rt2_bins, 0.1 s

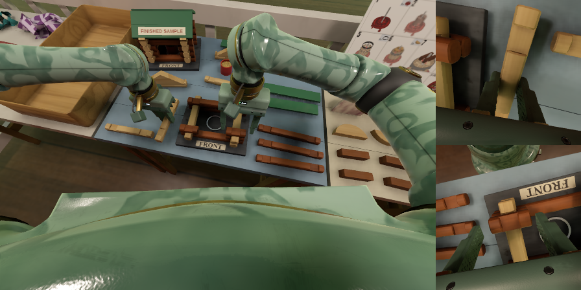R 348 -63 945, -20 3 -98, 21 98 -1, 72. L 424 166 879, -3 -13 -99, 26 95 -14, 24. Base. Camera 134 -1 1325, 39 -1 -92, -3 -100 0

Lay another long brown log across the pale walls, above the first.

0 129 121 133 125 126 115 88 128 118 141 128 129 130 255 128 128 128
